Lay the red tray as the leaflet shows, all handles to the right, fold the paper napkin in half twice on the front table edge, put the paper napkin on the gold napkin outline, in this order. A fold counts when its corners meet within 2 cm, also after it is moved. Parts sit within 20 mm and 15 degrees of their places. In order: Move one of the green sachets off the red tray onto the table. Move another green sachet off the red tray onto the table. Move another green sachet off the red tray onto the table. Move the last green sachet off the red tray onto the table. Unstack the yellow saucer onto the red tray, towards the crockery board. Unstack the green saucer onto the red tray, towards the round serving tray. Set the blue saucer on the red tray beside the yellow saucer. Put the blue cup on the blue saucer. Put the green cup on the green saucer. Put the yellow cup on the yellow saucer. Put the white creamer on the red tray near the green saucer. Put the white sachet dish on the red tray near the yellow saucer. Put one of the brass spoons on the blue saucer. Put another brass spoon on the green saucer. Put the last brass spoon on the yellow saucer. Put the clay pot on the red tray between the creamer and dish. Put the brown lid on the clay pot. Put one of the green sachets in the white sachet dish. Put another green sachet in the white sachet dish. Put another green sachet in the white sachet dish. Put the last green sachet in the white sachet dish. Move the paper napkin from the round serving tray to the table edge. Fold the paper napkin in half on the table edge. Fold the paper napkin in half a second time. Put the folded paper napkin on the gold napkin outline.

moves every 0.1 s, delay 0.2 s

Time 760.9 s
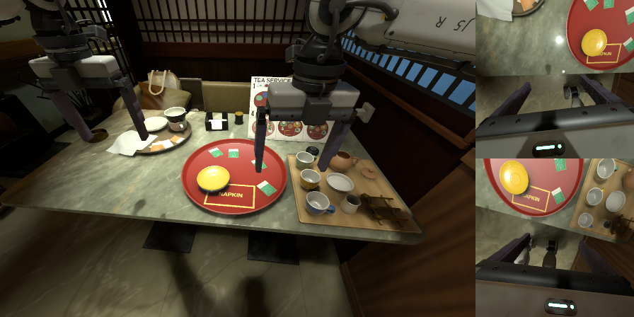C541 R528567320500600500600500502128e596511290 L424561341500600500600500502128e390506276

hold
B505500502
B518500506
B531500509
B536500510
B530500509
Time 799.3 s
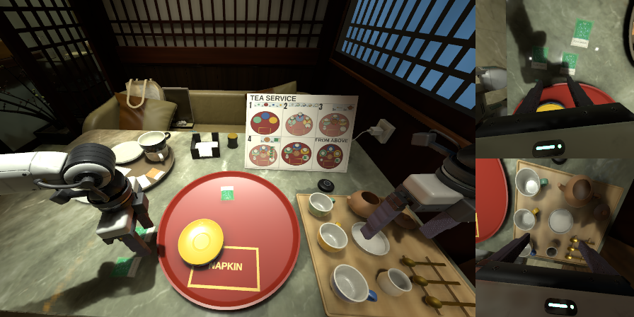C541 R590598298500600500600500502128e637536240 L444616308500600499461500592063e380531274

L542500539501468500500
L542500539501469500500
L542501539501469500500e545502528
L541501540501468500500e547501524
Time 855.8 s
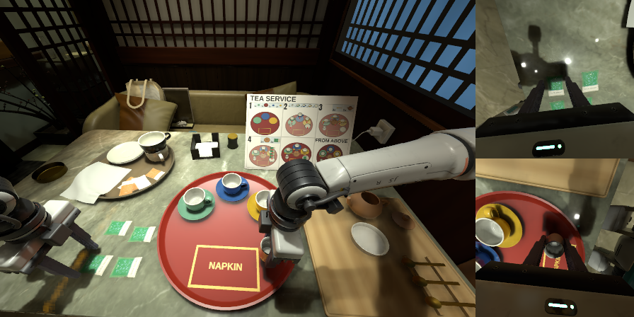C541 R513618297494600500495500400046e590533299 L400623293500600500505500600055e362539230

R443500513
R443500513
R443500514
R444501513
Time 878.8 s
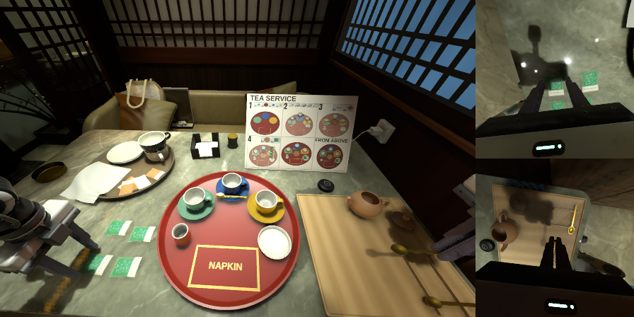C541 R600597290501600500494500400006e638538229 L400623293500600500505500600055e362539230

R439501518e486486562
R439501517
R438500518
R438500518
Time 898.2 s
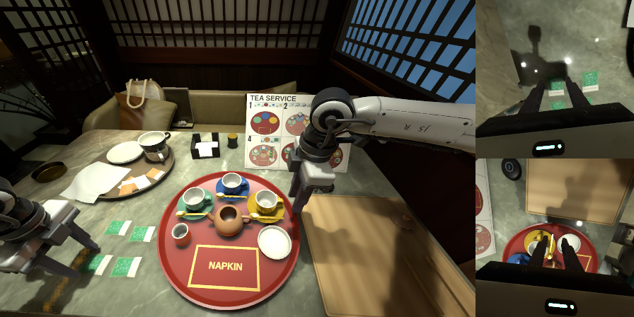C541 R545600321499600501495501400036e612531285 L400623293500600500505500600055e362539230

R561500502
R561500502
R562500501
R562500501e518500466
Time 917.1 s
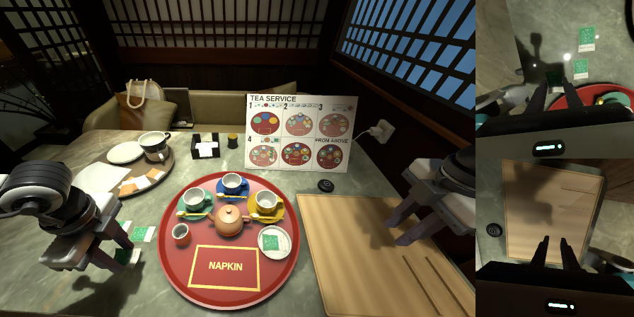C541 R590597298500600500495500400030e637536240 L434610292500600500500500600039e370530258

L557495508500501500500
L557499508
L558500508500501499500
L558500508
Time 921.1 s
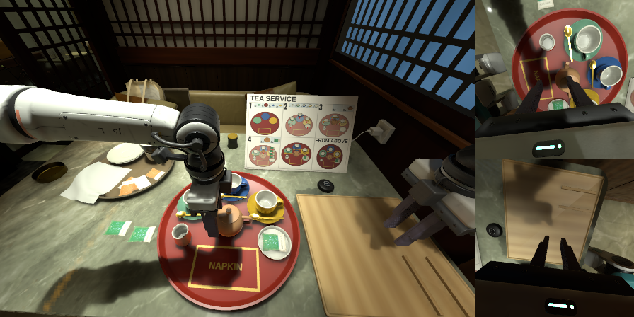C541 R590598298500600500495500400030e637536240 L479601309501600501504499600063e403522292

L441501505
L441503505
L443507505
L447518505
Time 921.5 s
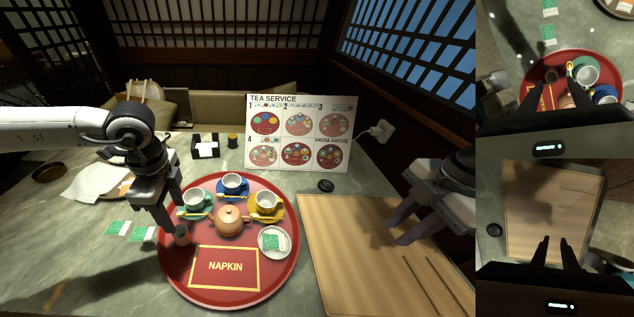C541 R590598298500600500495500400030e637537240 L453602312501600500505500600063e383526277

L454529504e480512475
L468535503
L481536502
L491530501
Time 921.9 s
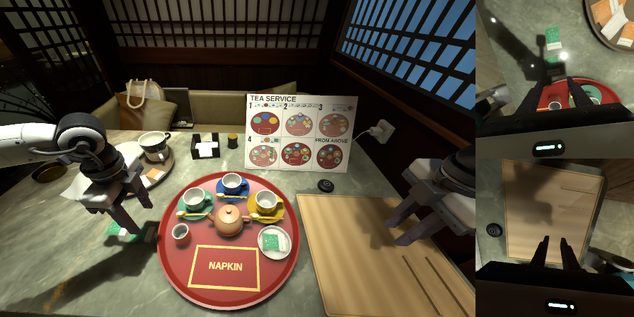C541 R590598298500600500495500400030e637537240 L431612313501600500505500600063e374532266

L497520501
L500510500
L501504500
hold
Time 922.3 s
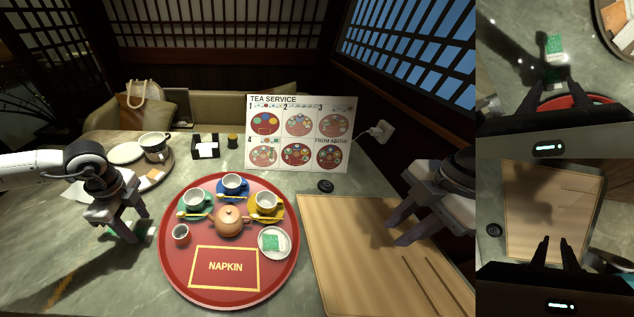C541 R590598298500600500495500400030e637537240 L428623314500600500505500600063e373536266

L500500500
hold
hold
L500505498500498500500
L500511496500496500500
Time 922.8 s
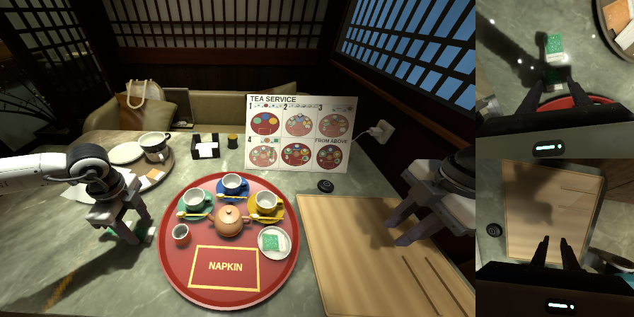C541 R590598298500600500495500400030e637537240 L428624314500600500505500600063e373536266

L500513496
L500510498
L500506500
L500503500500500500476
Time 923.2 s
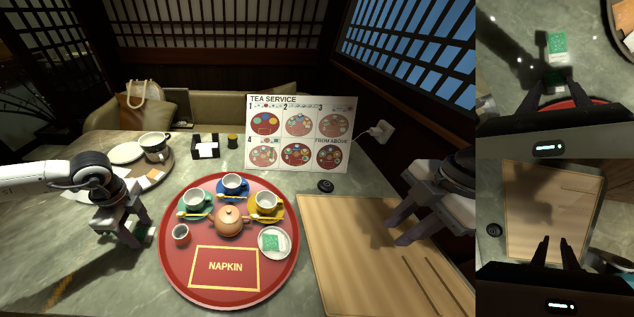C541 R590598298500600500495500400030e637537240 L428629312500600500501500600063e374538266

L500501500
hold
hold
hold
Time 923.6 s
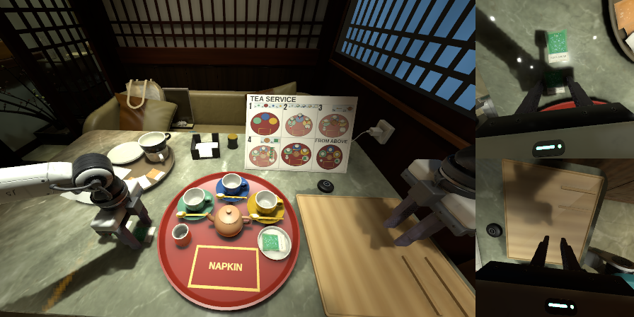C541 R590598298500600500495500400030e637537240 L428629313500600500501500600053e374538266

hold
L500498500
L501486500
L503471500
L510458500e501484500
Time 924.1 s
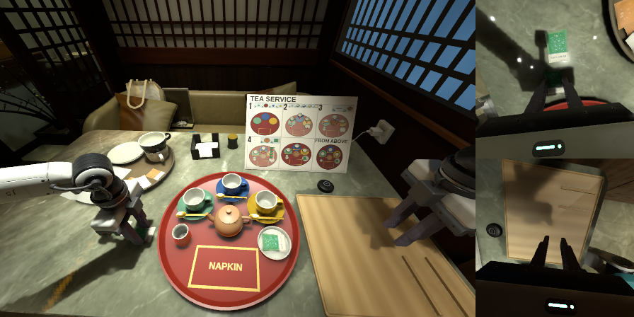C541 R590598298500600500495500400030e637537240 L428628312500600500501500600040e373537265

L519452498e506478506
L533458497e513481517
L545469497e522484528
L553483496499501500500e530487535
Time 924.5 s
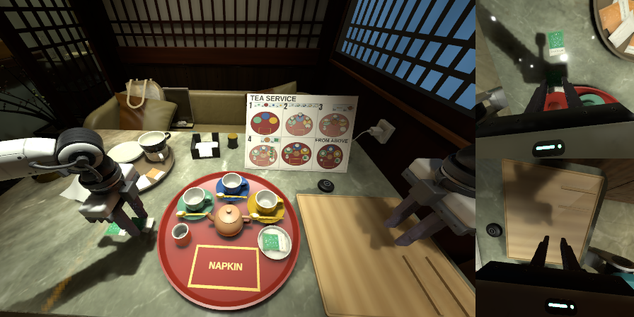C541 R590597298500600500495500400030e637536240 L434609312500600501501499600039e376528268

L557493496e535490536
L558497496500501500500
L559499496
L559500495500501499500
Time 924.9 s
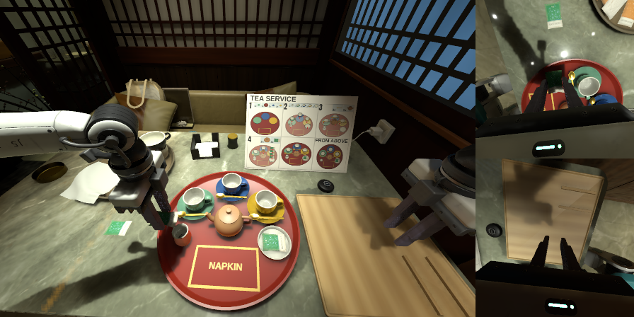C541 R590598298500600500495500400030e637537240 L458602310499600500502500600039e392524284

L558500496
L558500496e551497522
L558501496e553497518
L558501496501501499500
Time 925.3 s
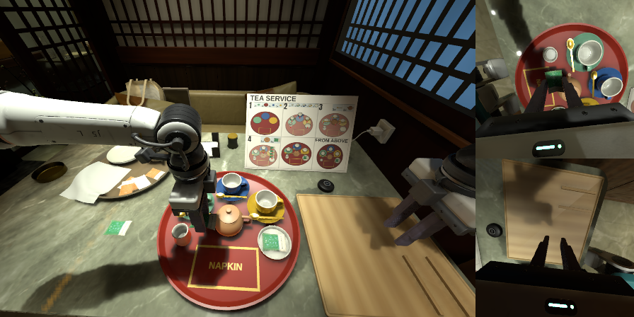C541 R590597298500600500495500400030e637536240 L484602308499600500503500600039e414523297

L558503496
L556510496500501499500
L552518496
L540528498
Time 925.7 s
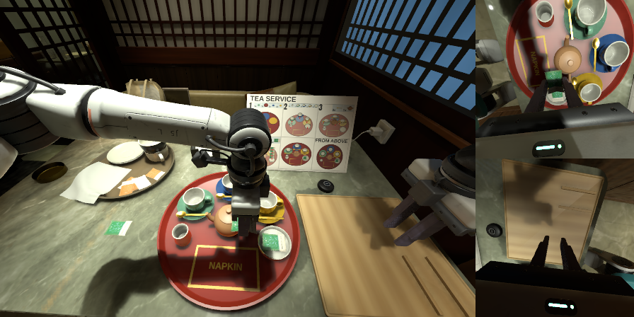C541 R590598298500600500495500400030e637537240 L510604306500600500504500600039e439525301

L526534499
L513531500
L504524500
L500514501
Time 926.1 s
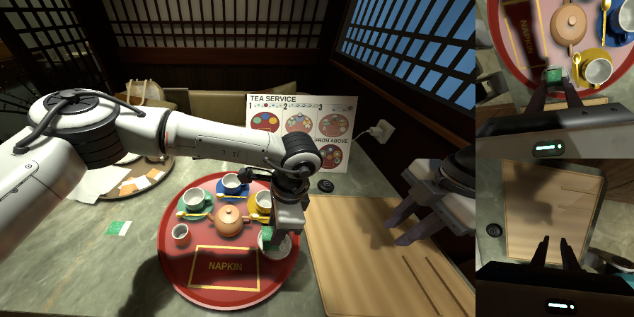C541 R590598298500600500495500400030e637537240 L525616305500600499505501600039e453533301

hold
hold
hold
L500505500
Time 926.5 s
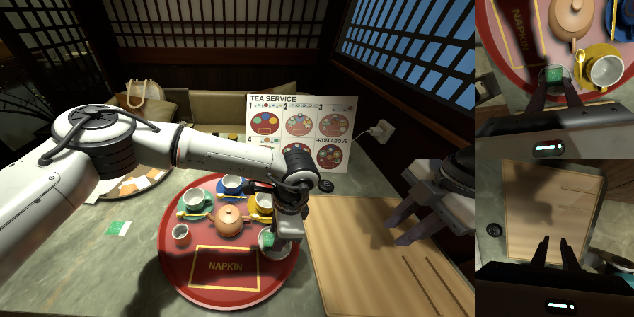C541 R590598298500600500495500400030e637537240 L526621305500600500505500600039e453535301

L500510500500500500516
L500508500
L500503500
hold
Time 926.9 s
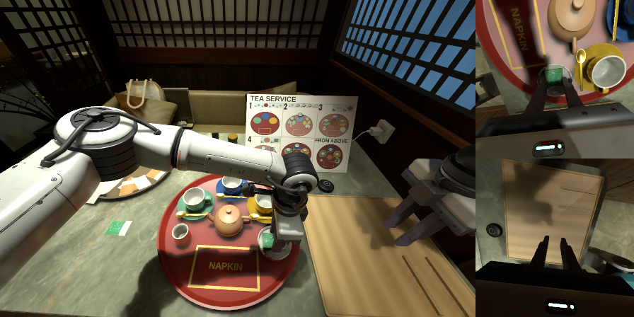C541 R590598298500600500495500400030e637537240 L526624305500600500505500600040e453537301

hold
hold
L500497500
L498484500
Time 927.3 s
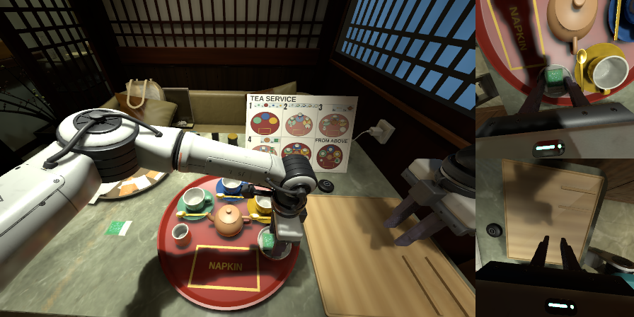C541 R590598298500600500495500400030e637537240 L526624305500600500505500600055e453537301

L494470500500500500508
L482460502
L468458503
L454468504
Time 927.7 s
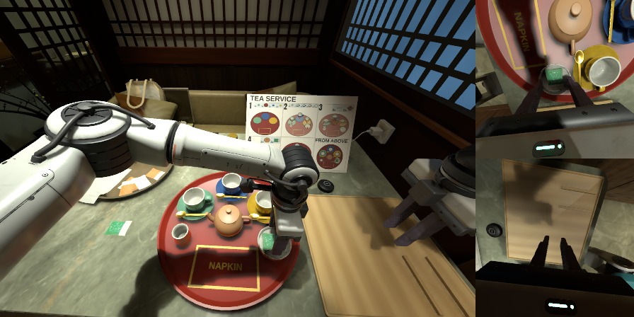C541 R590598298500600500495500400030e637537240 L523615305500600500505500600063e448530302

L444482504e446484495
L440492505
L439498505
L438501505
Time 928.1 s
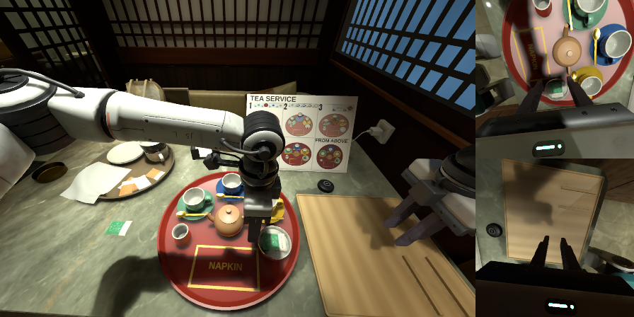C541 R590598298500600500495500400030e637537240 L502602307501600500505500600063e425523299

L438501505
L438501505
L439501505
L439500505e454502466
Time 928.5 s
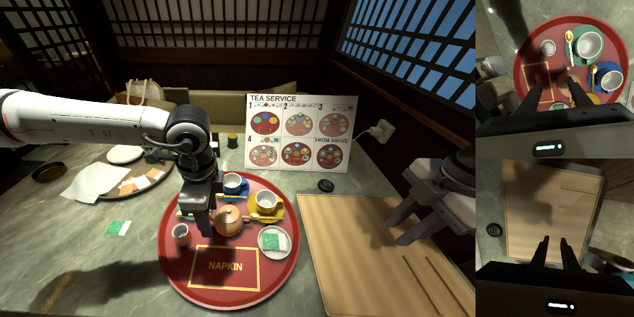C541 R590597298500600500495500400030e637537240 L475602309501600500505500600063e399524290

L439500504e458502463
L439500504e463506462
L439501505e467508461
L439502506500500501500e472509462
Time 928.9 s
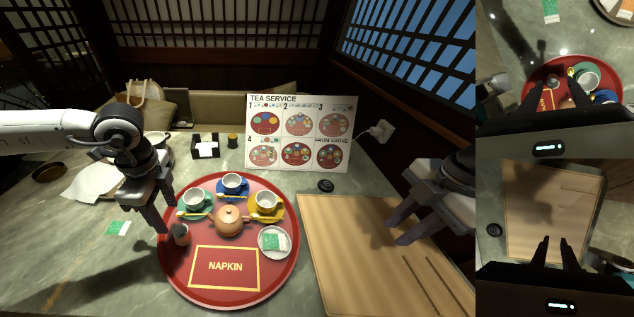C541 R590598298500600500495500400030e637537240 L448602311501600500505500600063e380526273

L440505505e477509464
L443515505
L449526504
L464534503
